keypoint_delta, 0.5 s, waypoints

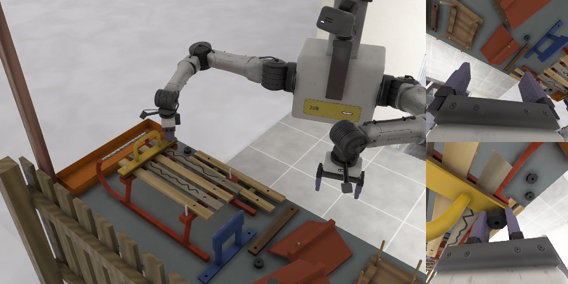R -198 1093 1451, 0 100 0, -9 0 100, 32. L 330 862 889, 0 100 0, -95 0 32, 94. Base. Camera 1298, -1 62 79, 100 2 0

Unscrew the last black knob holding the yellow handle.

R500500500529501526470501473 L500500500 B500500500
